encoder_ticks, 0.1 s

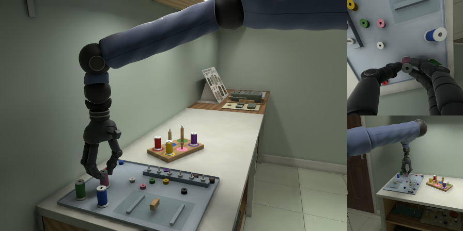R joints 98 35 -118 78 -69 11 62, 901 -326 61, 0 0 -100, 32 95 0, 15, tips 0 -18 176, 15 20 178, -15 19 178. Torso joints 706. Base. Camera 408 299 450, 36 -90 -26, -93 -37 -1
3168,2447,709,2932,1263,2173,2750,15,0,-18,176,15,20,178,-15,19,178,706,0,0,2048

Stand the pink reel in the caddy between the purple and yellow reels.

3169,2447,709,2932,1262,2173,2750,0,0,-7,172,15,11,175,-15,10,174,706,0,0,2048
